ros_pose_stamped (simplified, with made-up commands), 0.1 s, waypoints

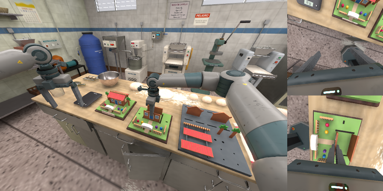R 621 -107 95, 0 0 -100, 89 -45 0, 6. L 575 366 252, 0 0 -100, 0 -100 0, 128. Base. Camera 144 -6 593, 81 -7 -58, -9 -100 0
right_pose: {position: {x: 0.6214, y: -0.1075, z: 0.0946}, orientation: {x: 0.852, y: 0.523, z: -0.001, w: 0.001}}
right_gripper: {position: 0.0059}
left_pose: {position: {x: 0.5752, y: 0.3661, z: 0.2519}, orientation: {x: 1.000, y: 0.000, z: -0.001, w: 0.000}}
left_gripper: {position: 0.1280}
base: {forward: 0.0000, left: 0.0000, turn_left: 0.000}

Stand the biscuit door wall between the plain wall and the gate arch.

right_pose: {position: {x: 0.6206, y: -0.1074, z: 0.0861}, orientation: {x: 0.855, y: 0.519, z: 0.000, w: 0.001}}
right_gripper: {position: 0.0000}
base: {forward: 0.0008, left: 0.0003, turn_left: 0.001}
